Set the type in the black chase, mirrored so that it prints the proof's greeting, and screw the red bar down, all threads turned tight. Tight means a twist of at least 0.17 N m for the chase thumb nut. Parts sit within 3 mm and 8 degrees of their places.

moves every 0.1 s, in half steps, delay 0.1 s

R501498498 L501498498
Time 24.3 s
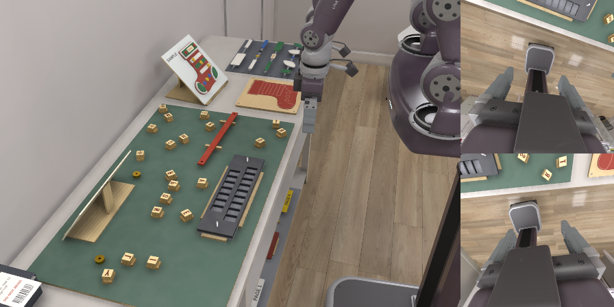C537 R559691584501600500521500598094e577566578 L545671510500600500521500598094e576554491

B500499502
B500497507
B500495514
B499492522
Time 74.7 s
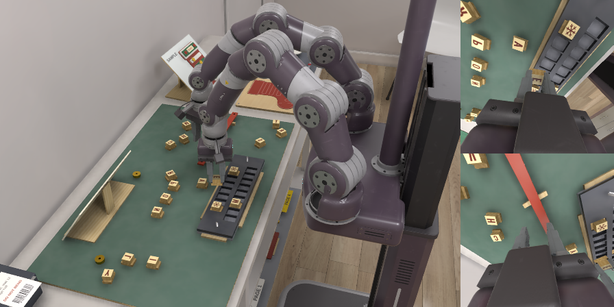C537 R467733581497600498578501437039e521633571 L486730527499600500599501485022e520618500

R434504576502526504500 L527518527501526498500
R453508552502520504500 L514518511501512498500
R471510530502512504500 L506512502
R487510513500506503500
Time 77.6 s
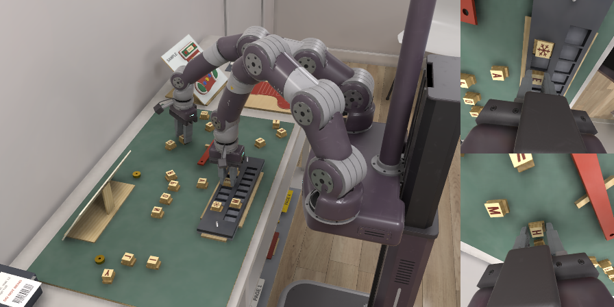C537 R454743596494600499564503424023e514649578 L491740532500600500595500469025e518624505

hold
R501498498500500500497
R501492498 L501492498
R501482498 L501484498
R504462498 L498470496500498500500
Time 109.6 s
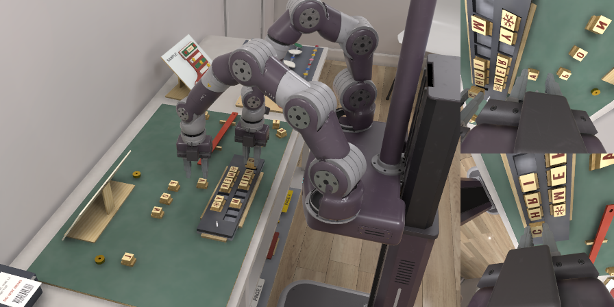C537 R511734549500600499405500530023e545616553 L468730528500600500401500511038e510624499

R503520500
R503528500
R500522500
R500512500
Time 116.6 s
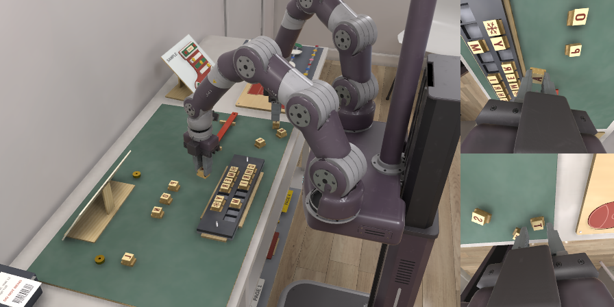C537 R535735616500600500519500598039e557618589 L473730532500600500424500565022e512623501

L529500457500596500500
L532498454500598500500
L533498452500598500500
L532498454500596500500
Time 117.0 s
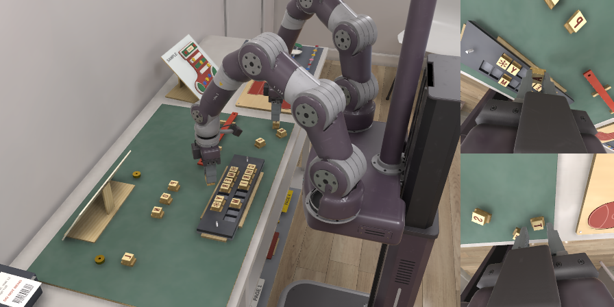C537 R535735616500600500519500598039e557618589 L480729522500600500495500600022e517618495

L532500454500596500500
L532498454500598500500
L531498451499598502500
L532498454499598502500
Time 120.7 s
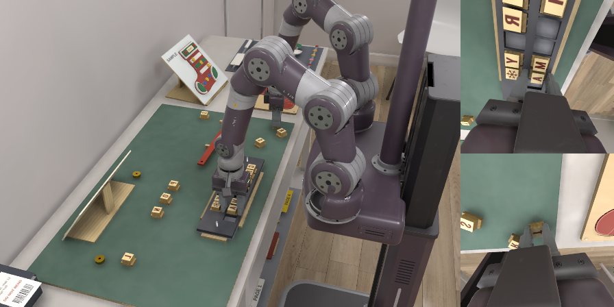C537 R535743616500600500518500598023e554623593 L494740502500600499595499470038e517618489

R502478497 L502480497
R501458496 L502462497500494500500
R497446488500496500500 L499454494500482500500
R492446471498486499500 L496460489500460500500
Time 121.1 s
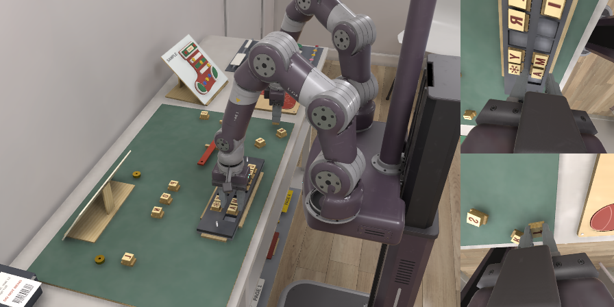C537 R535737615500600501518500598023e556619590 L494734501500600499596500473038e520615487

R484458446498474499500 L494474482501440498500
R471476418500462500500 L490488474500426500500
R464490394500454500500 L488496467500416500500
R460498381500452500500 L486498463500412500500
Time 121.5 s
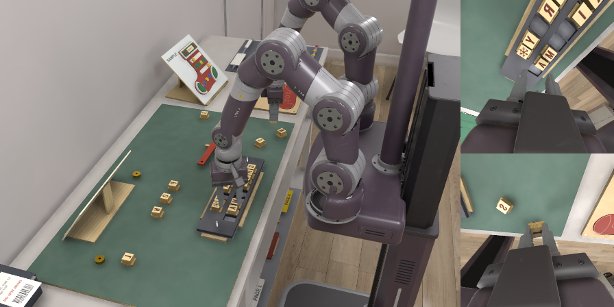C537 R531729602500600501496499600023e558613580 L493730497500600500598500520038e523612483

R457500374497452500500 L486500460500410500500
R457500371497450500500 L484500459500410500500
R457500371497450500500 L486498460498412499500
R457500371496450502500 L486498460498412499500
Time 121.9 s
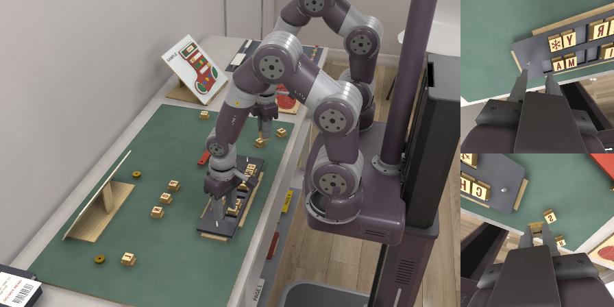C537 R521729576501600502461499592023e554611567 L489730489500600501564499577038e521611478

R457500371496450502500 L486500463500412500500
R458500369497450500500 L488498470499414502500
R459500372497450500500 L492498478499424502500
R457500371496450502500 L494498485500442500500
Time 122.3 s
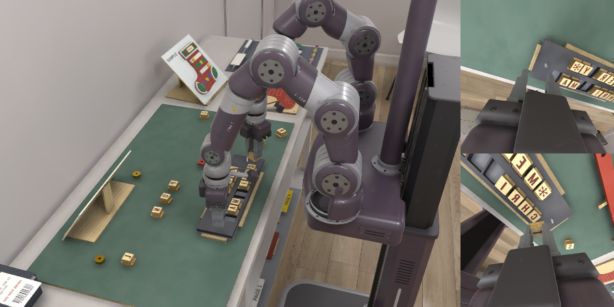C537 R512729549500600502430499572023e549612554 L486730482500600500505500600038e519612475

R461500376496452502500 L497498490500464500500
R463502386497452500500 L500498497500482500500
R469506404497458500500
R478514431497468500500
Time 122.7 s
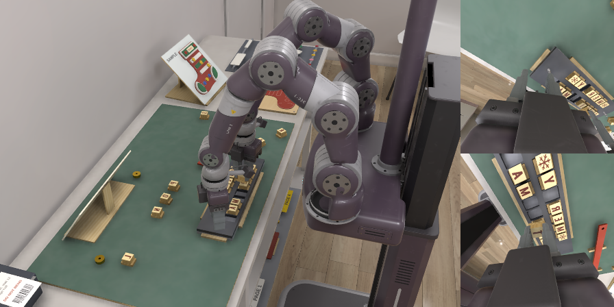C537 R503730524500600501410499543023e543617540 L485730480500600501481499598038e519612473

R488520457497478500500
R495520481
R499514494497496500500
L503498500
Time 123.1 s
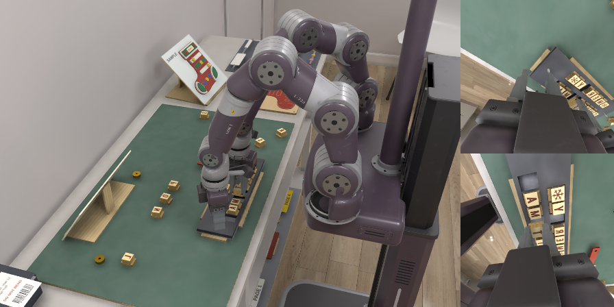C537 R500734517500600501405500531023e539621534 L485730480500600501481499598038e519612473

R502502501
hold
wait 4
R503498502 L503498502
R505500504
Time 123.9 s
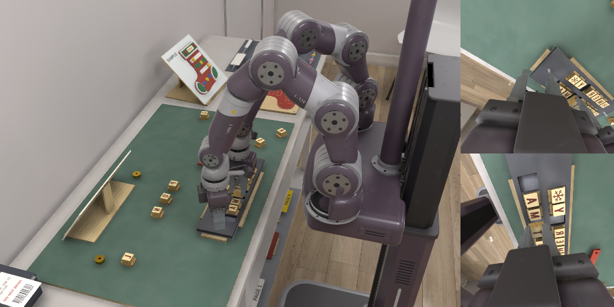C537 R500734517500600500405500530023e539622534 L485730480500600501482499598038e519612473

L503498502
hold
hold
R503502500
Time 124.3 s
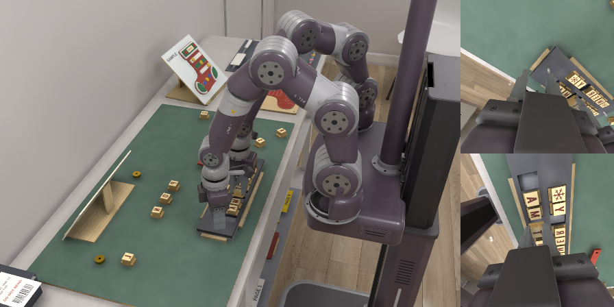C537 R500735517500600500405500530023e539622535 L485730480500600501482499598038e519612473

R503508500
R503520500
R502528501
R502524501
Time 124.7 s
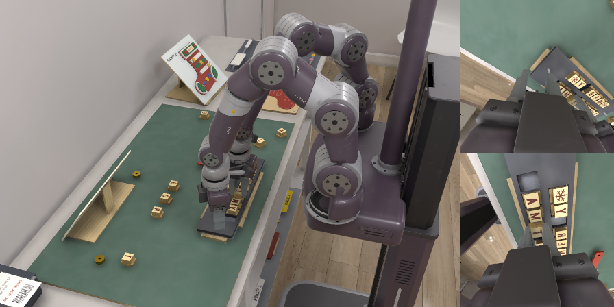C537 R500738517500600500405500530023e537623534 L485730480500600501482499598038e519612473

R502514501
hold
hold
hold
R503498500500500500516
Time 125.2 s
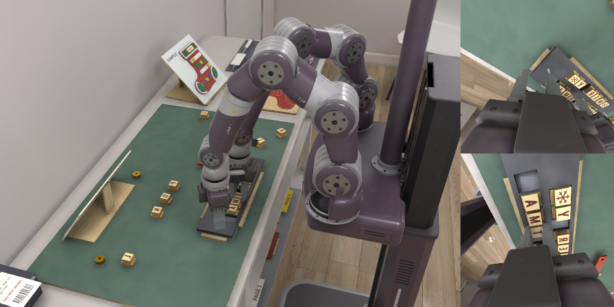C537 R500741517500600500405500530023e536626533 L486730480500600501482499598038e519612473

hold
hold
hold
R502496501
R502490501
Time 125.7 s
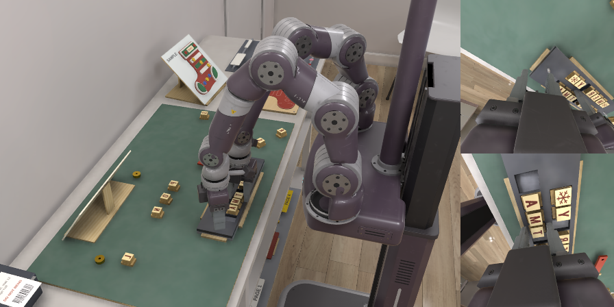C537 R500741517500600500405500530039e536626533 L485730480500600501482499598038e519612473

R502474504
R502456507
R503452525
R501460550
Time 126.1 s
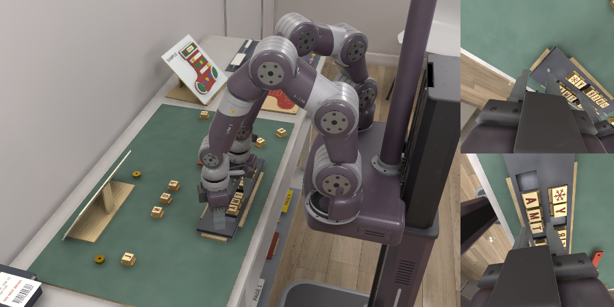C537 R500736517500600500405500530039e538622535 L485730480500600501482499598038e519612473

R498474580 L503498505
R497486610 L505498509500502500500
R498496631502500501500 L510498526500508500500
R499500640 L517498552499518502500
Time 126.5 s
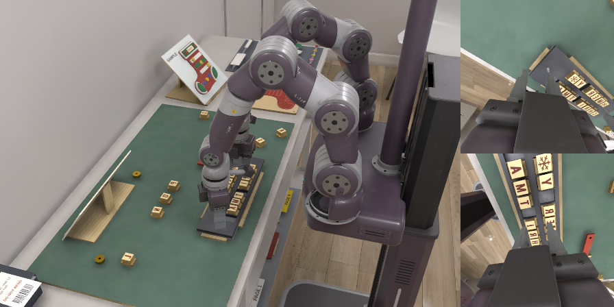C537 R500730533500600499405501530039e541617545 L486730481500600501482499598038e519612474

R498500644503498500500 L526498580499526502500
R499500642 L533498603500532500500
R499500642 L538498620501534498500
R499500642 L540498626501534498500
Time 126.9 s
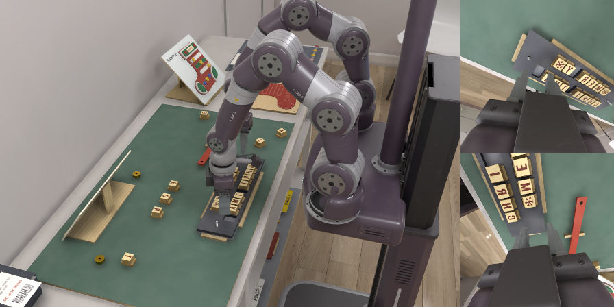C537 R499730567500600498404501530039e540617564 L491730500500600499503501600038e523612486

R496500643 L541498628501536498500
R497500641 L541500628503536500500
R497500641504498501500 L541500628504534498500
R496498643 L543498629502536497500
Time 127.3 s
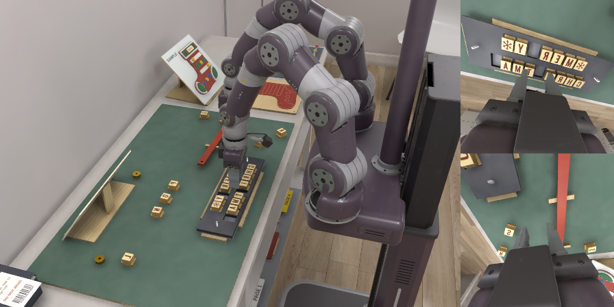C537 R498730593500600498404500529039e540619575 L498730524499600499525501597038e526615497

R498498637 L542498631501536498500
R498500624 L540500626503534500500
R497500600 L540500626504536498500
R499498568 L541498628504536498500
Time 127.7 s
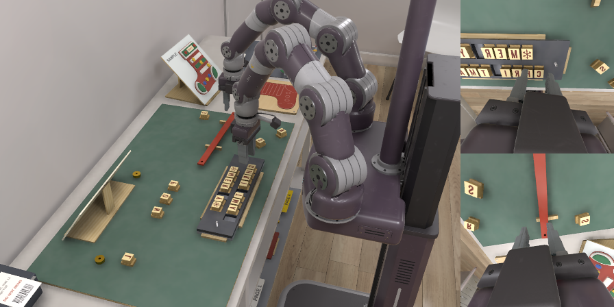C537 R497730622499600498404500529039e539626591 L506730552500600499549501587038e530621512

R500498538 L539500621503534500500
R500498516503498500500 L536502608503534500500
L530508591503530500500
L521518563503522500500
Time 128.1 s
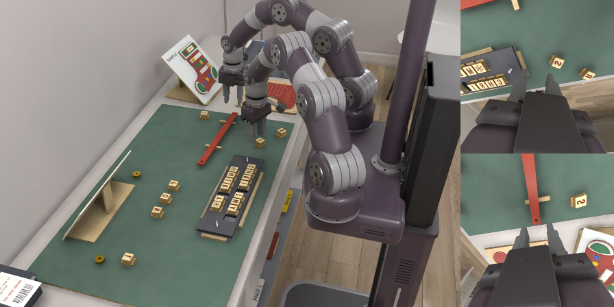C537 R497730633500600499404500528039e538629596 L514730578500600499570501572038e534632526

L511522534503514500500
L504518514
L503512502501502498500
L501506498
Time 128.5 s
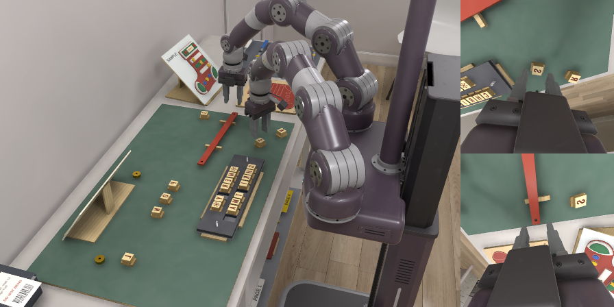C537 R497730633500600500404500528039e538629596 L517734587500600499577501563038e536639532

hold
hold
hold
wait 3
R499496494 L501498496
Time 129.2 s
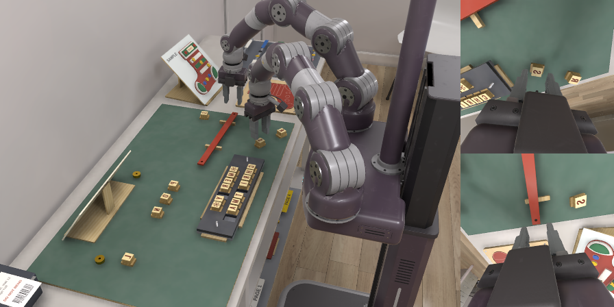C537 R497730633500600500404500528039e538629596 L517735588500600500578500563038e535640532

L499498494
hold
hold
hold
L502504497
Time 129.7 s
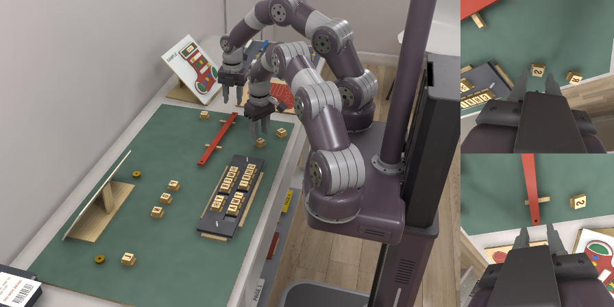C537 R497730632500600500404500528039e538629596 L517735587500600500578500563038e535640532

L502510497
L502522497
L502532497
L501528498
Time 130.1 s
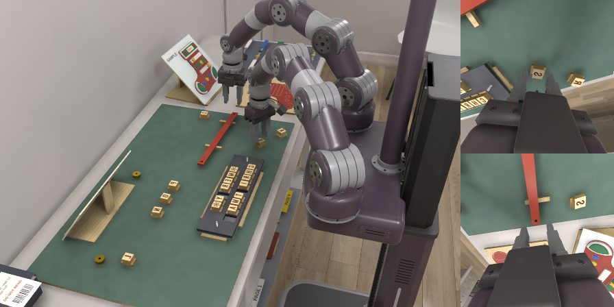C537 R497730632500600500404500528039e538629596 L517739587501600499578500563038e535641533

L501516498
hold
hold
hold
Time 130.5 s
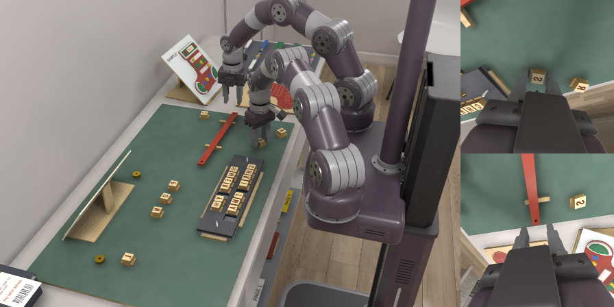C537 R497730632500600500404500528039e538629596 L517742587501600500578500563038e535644534

L501498498502500501482
hold
hold
hold
R499498494 L500494497500500500497
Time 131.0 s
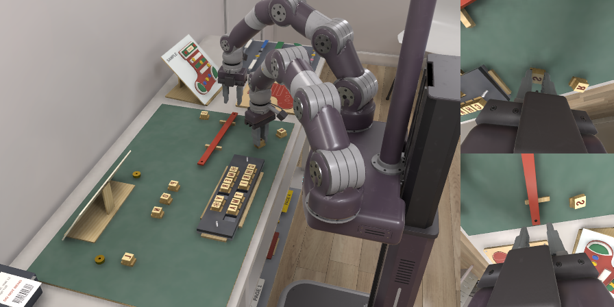C537 R497730632500600500404500528039e538629596 L517742587500600500578500563022e535644534

R496498492 L500488497
R484498482502498501500 L501474496500498500500
R464496468500496503500 L501454496500496500500
R443496465500494503500 L498446483500484500500
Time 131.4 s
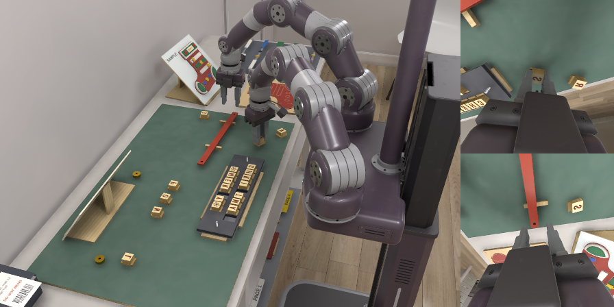C537 R494730630499600500404499527039e537629595 L517739587500600500577500564022e535642533

R428498475502492504500 L495452465500464500500
R421500496501490506500 L487464443498440499500
R424504519501492506500 L480482420498420499500
R439510531501494506500 L475494403498410499500
